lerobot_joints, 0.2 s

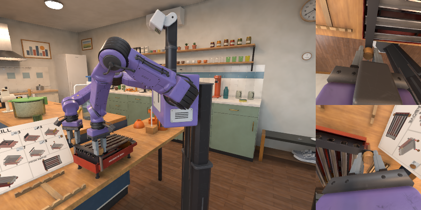R joints 105 11 48 68 101 74 -47, 591 -94 160, 0 0 -100, 94 -34 0, 31. L joints 124 11 40 109 -48 -52 34, 430 64 159, 0 0 -100, -76 -65 -1, 30. Torso joints 837. Base. Camera 295 851 540, -19 -96 -20, -98 20 -1
{"right_j1.pos": 105.2, "right_j2.pos": 11.3, "right_j3.pos": 48.4, "right_j4.pos": 68.1, "right_j5.pos": 100.8, "right_j6.pos": 73.9, "right_j7.pos": -47.3, "right_grip.pos": 33, "left_j1.pos": 124.5, "left_j2.pos": 11.3, "left_j3.pos": 39.6, "left_j4.pos": 109.2, "left_j5.pos": -47.7, "left_j6.pos": -51.6, "left_j7.pos": 33.9, "left_grip.pos": 32, "t1.pos": 837.1, "forward.pos": 0.0, "left.pos": 0.0, "turn_left.pos": 0.0}

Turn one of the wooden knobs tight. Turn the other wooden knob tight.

{"right_j1.pos": 105.7, "right_j2.pos": 10.6, "right_j3.pos": 47.2, "right_j4.pos": 67.8, "right_j5.pos": 102.2, "right_j6.pos": 73.0, "right_j7.pos": -15.2, "right_grip.pos": 27, "left_j1.pos": 119.7, "left_j2.pos": 16.3, "left_j3.pos": 44.6, "left_j4.pos": 108.6, "left_j5.pos": -52.3, "left_j6.pos": -58.3, "left_j7.pos": 6.3, "left_grip.pos": 26, "t1.pos": 837.3, "forward.pos": 0.0, "left.pos": 0.0, "turn_left.pos": 0.0}
